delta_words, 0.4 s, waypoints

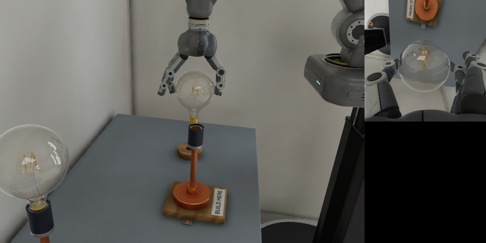R 50 358 975, -1 100 1, -100 -1 0, 115, tips 0 -72 176, 30 98 175, 0 66 178, -30 95 176. Base. Camera 656, 2 44 90, 100 -4 0

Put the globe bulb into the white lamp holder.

R up 54 near 76 ccw 32 close 15t500509501i500497501m500486500r500499500 B500500500
